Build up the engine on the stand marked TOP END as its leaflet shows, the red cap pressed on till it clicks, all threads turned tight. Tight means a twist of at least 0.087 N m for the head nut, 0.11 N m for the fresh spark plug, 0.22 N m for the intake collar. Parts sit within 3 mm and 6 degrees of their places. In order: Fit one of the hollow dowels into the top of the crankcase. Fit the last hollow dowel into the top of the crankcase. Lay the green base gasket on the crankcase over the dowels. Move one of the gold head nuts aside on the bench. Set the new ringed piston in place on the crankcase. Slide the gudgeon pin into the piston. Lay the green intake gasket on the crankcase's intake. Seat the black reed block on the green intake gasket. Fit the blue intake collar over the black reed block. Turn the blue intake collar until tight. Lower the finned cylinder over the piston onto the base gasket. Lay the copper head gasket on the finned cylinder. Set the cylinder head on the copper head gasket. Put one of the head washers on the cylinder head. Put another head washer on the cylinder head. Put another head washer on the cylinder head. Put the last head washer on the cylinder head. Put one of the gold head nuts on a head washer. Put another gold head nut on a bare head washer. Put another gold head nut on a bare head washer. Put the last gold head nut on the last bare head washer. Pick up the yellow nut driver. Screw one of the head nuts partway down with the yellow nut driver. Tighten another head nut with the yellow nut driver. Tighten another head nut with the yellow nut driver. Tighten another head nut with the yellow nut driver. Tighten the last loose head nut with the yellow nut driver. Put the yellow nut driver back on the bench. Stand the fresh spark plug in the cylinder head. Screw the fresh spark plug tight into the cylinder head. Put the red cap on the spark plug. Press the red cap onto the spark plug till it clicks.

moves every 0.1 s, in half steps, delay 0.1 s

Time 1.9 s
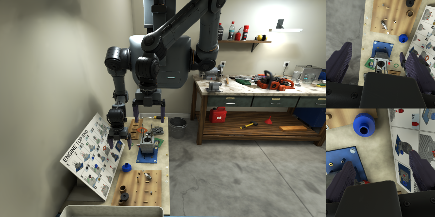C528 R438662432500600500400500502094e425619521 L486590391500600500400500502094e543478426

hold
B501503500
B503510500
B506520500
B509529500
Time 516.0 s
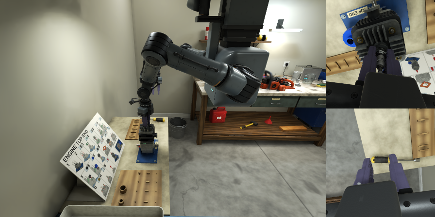C528 R486622538500597474400500502030e546550597 L474639458499600500443500418018e494522402

L503500497499612499500e501498501
L503500497499610499500e501498501
L503500497499610499500e500500500
L503500497499610499500e502496504
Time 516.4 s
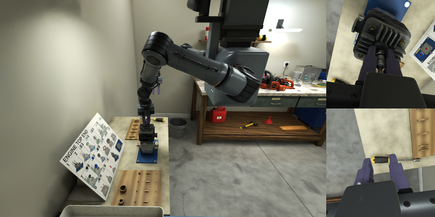C528 R486622538500597474400500502030e546550597 L474639458500600500401500487018e495522402

L503500497499610499500e500500500
L501500496499610499500e497504497
L501500496500612500500e500500500
L500500497499612501500
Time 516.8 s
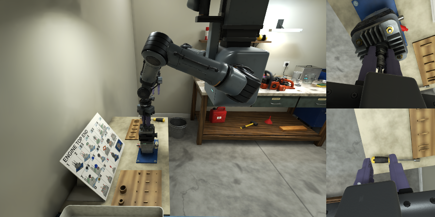C528 R486622538500597474400500502030e546550597 L475639458500600501424500565018e494522402

L500500497499610501500
L500500497500606500500
L500500497499586499500
L501500499499562501500e521470536
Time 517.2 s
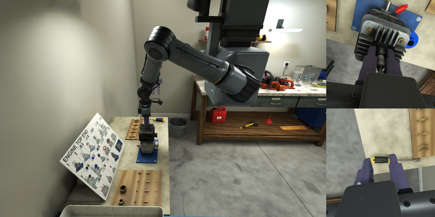C528 R486622538500597474400500502030e546550597 L475639458500600500494500600018e497518405

L499500499499534501500
hold
hold
hold
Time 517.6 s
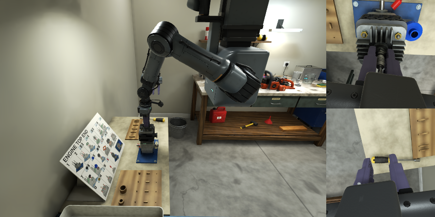C528 R486622538500597474400500502030e546550597 L475639458500600500516500599018e499514410

L500500500500500500512
hold
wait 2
L500500500500496500500
L500500500500476500500e500500500
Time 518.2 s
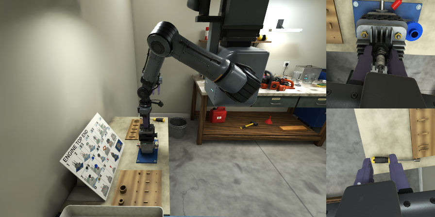C528 R486622538500597474400500502030e546550597 L475639458500600500516500599030e499514410

L500500500500452500500
L500500500500424500500
L500500500500400500500e478534462
L500500500500392500500e473546455
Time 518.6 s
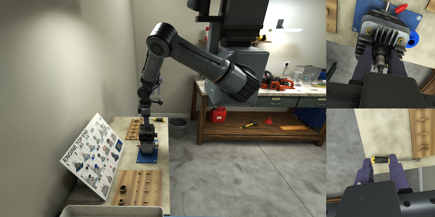C528 R486622538500597474400500502030e546550597 L475639458500600500481500598030e498516408

L500500500500390500500
L500500500500390500500
L500500500500390500500
L500500500500390500500
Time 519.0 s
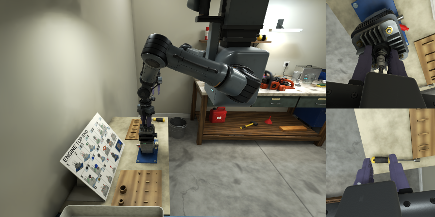C528 R486622538500597474400500502030e546550597 L475639458500600500415500552030e493525400

L500500500500390500500
L500502500500390500500
L500502500500390500500e493526490
L500500500500390500500
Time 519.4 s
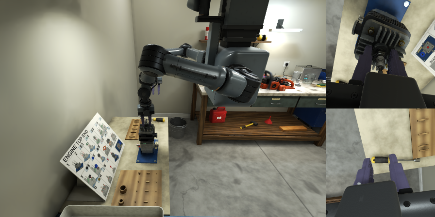C528 R486622538500597474400500502030e546550597 L475639458500600500404500472030e491532395

L500500500500390500500
L500500500500390500500e496522493
L500500500499390499500
L500500500500390500500e497520494
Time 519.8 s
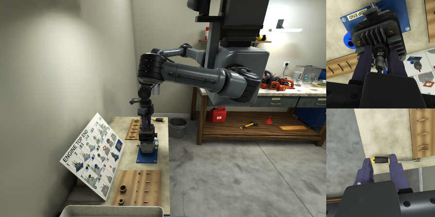C528 R486622538500597474400500502030e546550597 L475639457500600500457500410030e490537393

L501500501499390501500
L500500500500388500500e497520494
L500500500500388500500e500500500
L500500500500390500500e500498503
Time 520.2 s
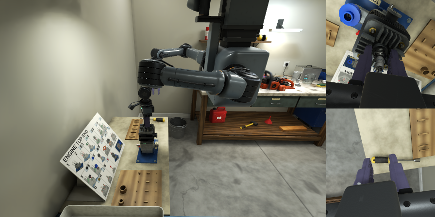C528 R486622538500597474400500502030e546550597 L475639458500600500538500408030e489542391

L500500500500390500500e500500503
L500500500500390500500e500500500
L500500500500390500500e502494504
L500500500500390500500e500500500
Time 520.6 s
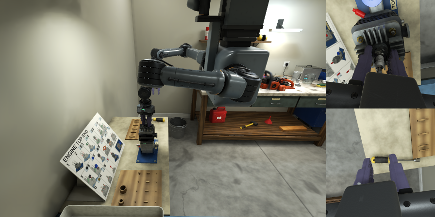C528 R486622538500597474400500502030e546550597 L475639457500600500594500467030e489541391

L500500500500390500500e500504500
L500500500500388500500e500500500
L500500500500390500500
L500498500500390500500e500500500
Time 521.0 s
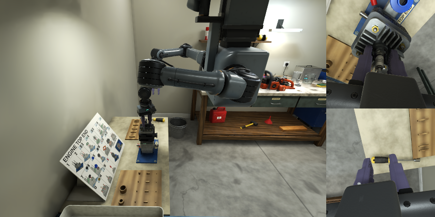C528 R486622538500597474400500502030e546550597 L475639458500600500588500548030e489541391

L501502499500394500500e500500500
L500500500500412500500
L500500500500436500480
L500500500500466500500
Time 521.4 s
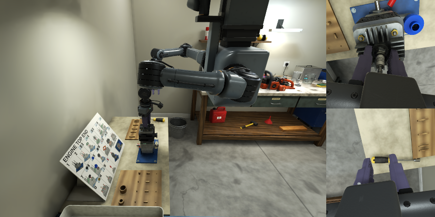C528 R486622538500597474400500502030e546550597 L475639458500600500530500595030e489543391

hold
hold
hold
hold
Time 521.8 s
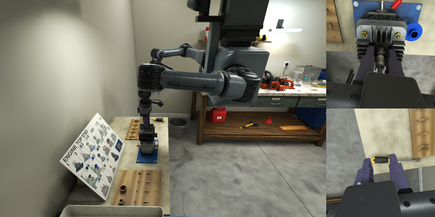C528 R486622538500597474400500502030e546550597 L475639458500600500516500599018e489545390

L500500500500504500500
L500500500500524500500e502488504
L500500500500548500500
L500500500500576500500
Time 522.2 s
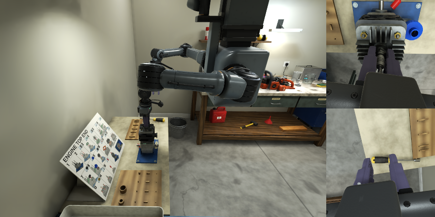C528 R486622538500597474400500502030e546550597 L475639458500600500523500597018e489543391

L500500500500598500500e503476508
L500500500500608500500
L500500500500610500500e506468514
L501500501500610500500
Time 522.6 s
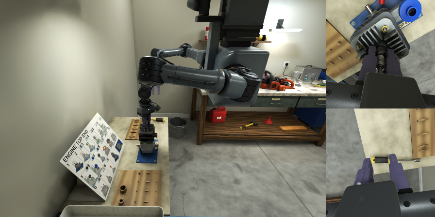C528 R486622538500597474400500502030e546550597 L475639457500600500579500561018e489539392

L501500501500612500500
L501500501500612500500e507470518
L501500501500610500500
L503500500500610500500e510466521
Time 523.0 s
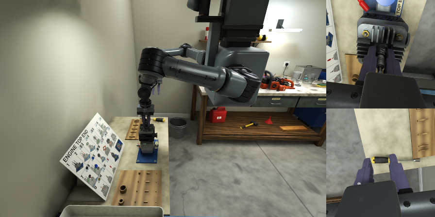C528 R486622538500597474400500502030e546550597 L474639457500600500598500481018e491532395

L503500500500610500500
L503500500499612499500
L503500500499610499500e513470524
L503500500500610500500e510478518
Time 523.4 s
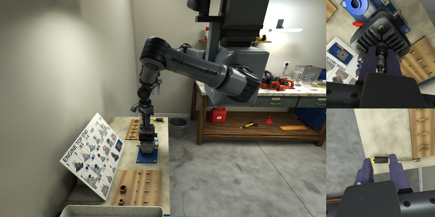C528 R486622538500597474400500502030e546550597 L474639458500600500552500415018e493525400

L504500498500612500500e503492506
L504500498499610499500e500500500
L504500498499610499500e499502499
L504500498499610499500e501498501
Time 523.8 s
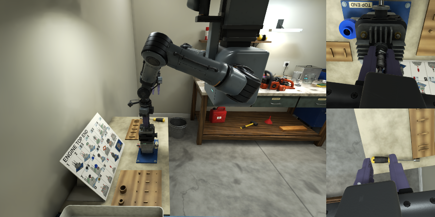C528 R486622538500597474400500502030e546550597 L474639458500600500472500404018e494523402

L504500498499610499500e500500500
L503500497499610499500e501498501
L503500497499612499500e501496501
L503500497499612499500e500500500
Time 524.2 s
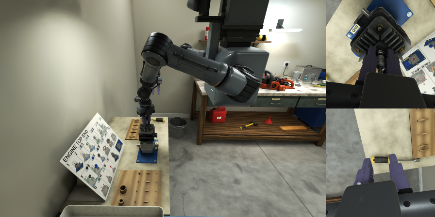C528 R486622538500597474400500502030e546550597 L474639458500600500410500457018e494523402

L503500497499610499500e499502499
L503500497499610499500e499502499
L503502497499610499500e499502499
L501502496499610499500e503496503
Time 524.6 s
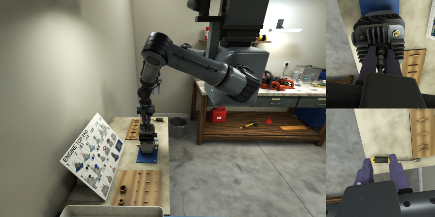C528 R486622538500597474400500502030e546550597 L474639458500600500408500539018e494523402

L500502497499610499500
L500502497500610500500
L500502497500606500500
L500502497499588501500
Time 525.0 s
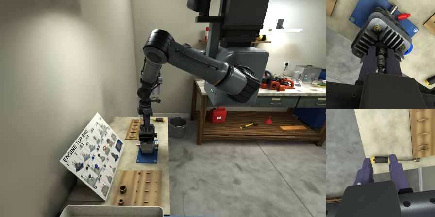C528 R486622538500597474400500502030e546550597 L475639458500600501467500594018e496520404

L501502499499562501500e521470536
L501500499497534500500
hold
L501500499500500500500
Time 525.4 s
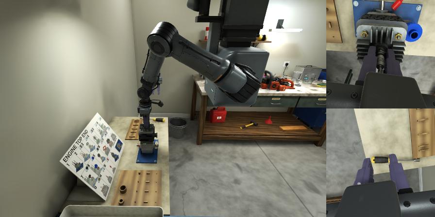C528 R486622538500597474400500502030e546550597 L475639458500600500515500599018e499514410

hold
hold
L500500500500500500512
hold
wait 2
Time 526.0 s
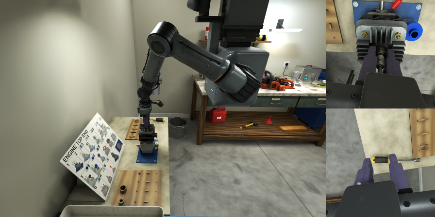C528 R486622538500597474400500502030e546550597 L475639458500600500516500599018e499514410

hold
hold
L500500500500496500500
L500500500500476500500
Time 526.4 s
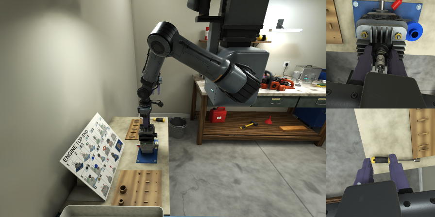C528 R486622538500597474400500502030e546550597 L475639458500600500516500599030e499514410

L500500500500452500500e494508492
L500500500500422500500
L500500500500400500500e479532467
L500500500500392500500e474544458
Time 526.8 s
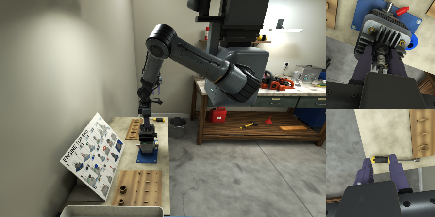C528 R486622538500597474400500502030e546550597 L475639458500600500471500596030e498516408

L500500500500392500500
L500500500500390500500
L500502500500390500500
L500502500500390500500
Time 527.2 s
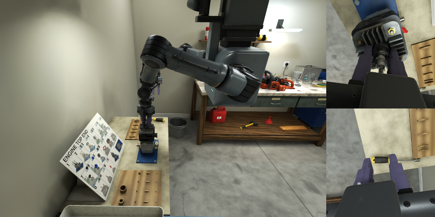C528 R486622538500597474400500502030e546550597 L475639458500600500410500543030e493525400

L500500500500394500500
L500500500499412501500
L500500500499438501480
L500500500500468500500
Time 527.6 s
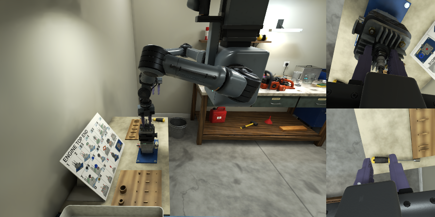C528 R486622538500597474400500502030e546550597 L475640458500600500404500473030e491531396

hold
L500500500500498500500
hold
hold
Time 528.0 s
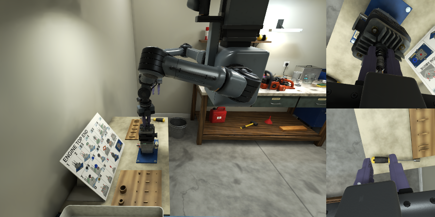C528 R486622538500597474400500502030e546550597 L474639457500600500407500464018e491533395

L501500501500504500500
L501500501500520500500
L501500501500540500500
L501500501500562500500e507476513
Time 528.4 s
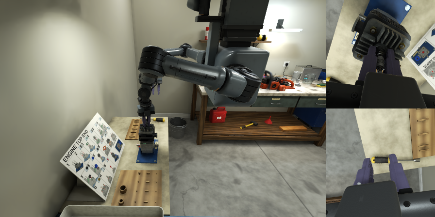C528 R486622538500597474400500502030e546550597 L474639457500600500404500474018e491532395

L501500501500580500500
L501500501500588500500
L501500501500586500500
L503500500499572499500
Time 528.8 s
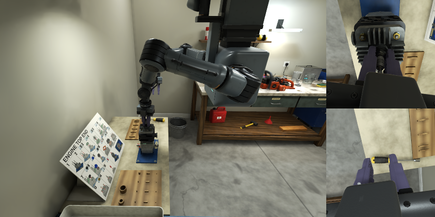C528 R486622538500597474400500502030e546550597 L474639457499600500405499532018e492527398

L503500500499554499500
L503500500500530500500
hold
hold
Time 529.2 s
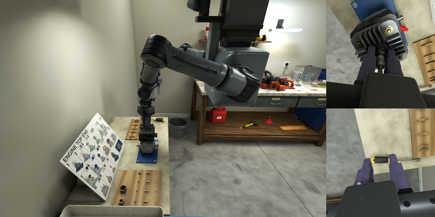C528 R486622538500597474400500502030e546550597 L474639458499600500420500559020e494524401

L501500499501502499510
hold
hold
hold
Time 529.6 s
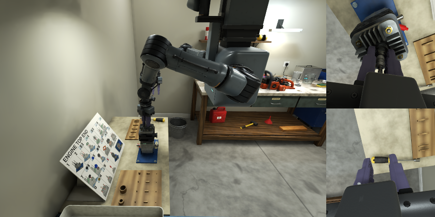C528 R486622538500597474400500502030e546550597 L474639458500600500420500560020e494524400

hold
hold
L499500499
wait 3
R496508490500496500504 L500486500
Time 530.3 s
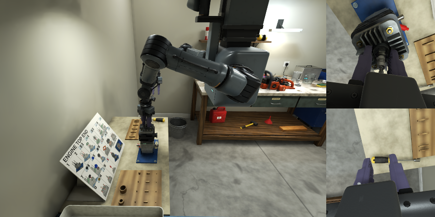C528 R486622538500597474400500502030e546550597 L475640458500600500420500560030e494524400

R491518480499494499500 L500470500
R482532466497488497500 L499452499500490500500
R478544457497484494500 L500442500500478500500
R469554443496480496500 L500442489501450499500
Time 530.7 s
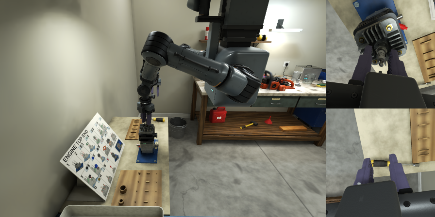C528 R484626534502596473400501497034e541551595 L475633458500600501418500558030e495521398

R466562434494476494500 L502450477506422497500e507484446
R464566430494474494500 L505468455506408497500
R464566430493474496500 L506482436506402497500
R464566430491476495500 L510494426507400496500
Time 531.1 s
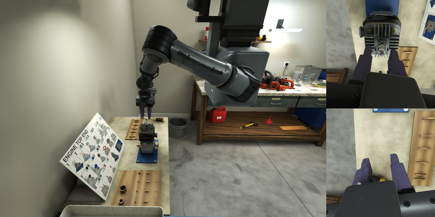C528 R477639520512595471402506479034e524555585 L475623452500600503400500510030e497517387

R463566429491476495500e429530427 L508500422507400493500
R463566429490476496500e436528422 L508500419507402490500
R463564429490476496500 L508500419507402490500
R463566432490476496500 L508500419507400490500e537520406
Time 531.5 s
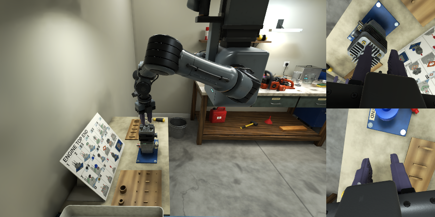C528 R469654505522592467408508461034e509562569 L477622435501600509421506439030e500522365

R462566430489476497500 L509500418505400489500e543520411
R464566430489476497500 L508500419505402486500e548524415
R463566432489478497500 L508500419505404486500e553526418
R466564434489480497500 L508500422505406486500e555526428
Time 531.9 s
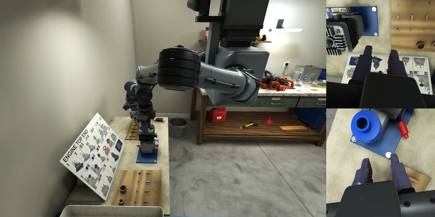C528 R461668489531588465418507443034e497570545 L479622417500599514485514402030e509527345

R472560437489480497500e492546343 L508500425505410483500e556526435
R492544439489480497500e506540375 L507500423507408481500e559528438
R516528443490482499500e510528435 L508500419505404480500e564528439
R526520461492488500500e507516479 L508500422505404480500e565528446
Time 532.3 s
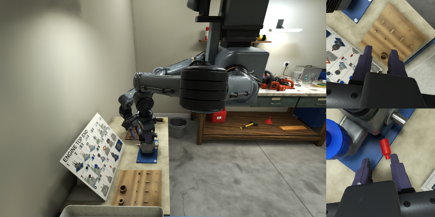C528 R457681475540584462428503430034e495580514 L480622400501598519554516417030e522533329

R522510477494494500500e504508498 L508500425505408480500e563528455
R512504490e500502503 L506500433504420482500e556524468
R504502496500498500500e500500503 L506500445502434483500
Re500498500 L503500462504452487500
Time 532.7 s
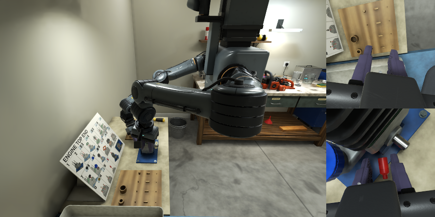C528 R461683468543582461433500426034e496583512 L482622383500597524596507472030e536540319

R499498501 L502500474503470491500
L501500487501484496500
hold
L500500500
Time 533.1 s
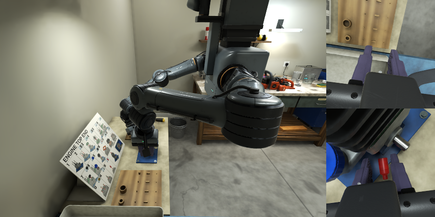C528 R461683468543582462433500425034e496582512 L483622377501597526600500498030e541542316

hold
hold
R499508499500502500500
R497518500500504500500
R499524499
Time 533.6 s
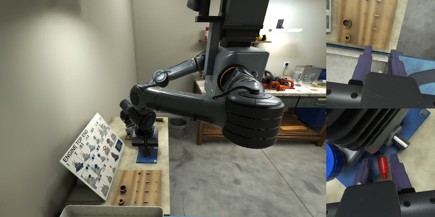C528 R461685468542582461433500426034e496583511 L483622377501597526600500498030e541542316

R499524499500502500500
R499520499
R499518501
hold
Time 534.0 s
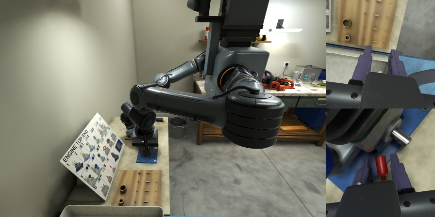C528 R461689468542582461432500427034e498587507 L483622377501597526600500498030e541542316

R499504499
R497500500500500500474
hold
hold
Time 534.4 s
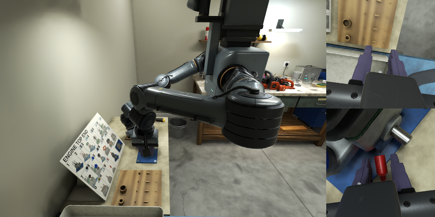C528 R460690468542582461432500427034e499589506 L483622377501597526600500498030e541542316

hold
hold
hold
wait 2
R500488500
